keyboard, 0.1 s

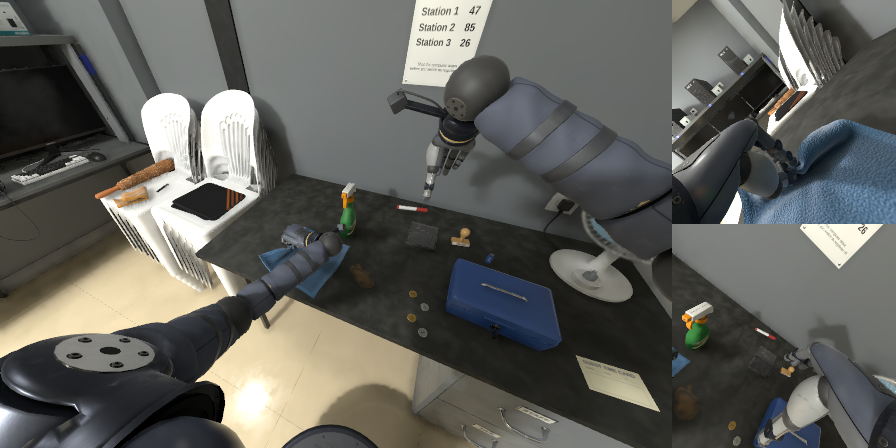R 210 256 436, 0 100 0, 41 0 91, 96, tips 15 -12 123, 21 106 124, 4 106 125, -13 107 122, -28 104 102. L -164 593 572, -44 86 25, 67 51 -55, 1, tips 14 -31 124, 24 -47 124, 7 -47 126, -10 -42 56, -22 -41 51. Camera 636, 0 66 75, 100 0 0

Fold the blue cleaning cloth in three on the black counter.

L> d7 f1 s4 k2 l3 x1
